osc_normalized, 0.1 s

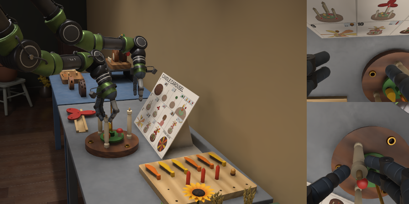R 456 157 165, -1 0 -100, -78 63 1, 19, tips 0 -19 144, 12 17 146, -12 18 146. L 594 401 187, 0 -3 -100, 13 -99 3, 75, tips 0 47 145, 12 -46 147, -12 -45 147. Base. Camera 539 -1180 685, 7 95 -32, 100 -7 3

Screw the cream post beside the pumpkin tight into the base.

[-0.001, 0.003, -0.002, 0.009, -0.002, 0.315, 0.66, 0.000, -0.008, 0.001, 0.000, 0.000, 0.000, 0.000, 0.009, 0.000, 0.000, 0.000, 0.000, 0.000, 0.000, 0.000, -0.20, 0.000, 0.000, 0.000, 0.000, 0.000, 0.000, 0.000, 0.000, 0.000, 0.000, 0.000, 0.000]
